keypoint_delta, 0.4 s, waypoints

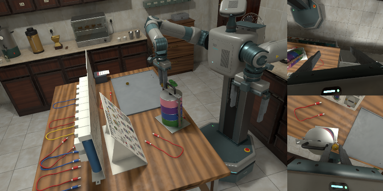R 52 661 1156, 0 100 0, -48 0 88, 32. L 389 609 755, 0 100 0, 50 0 -87, 128. Base. Camera 915, -6 53 84, 99 11 0

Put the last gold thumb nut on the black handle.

R480460532505499504494500497 L500500500501500500501500500 B500500500
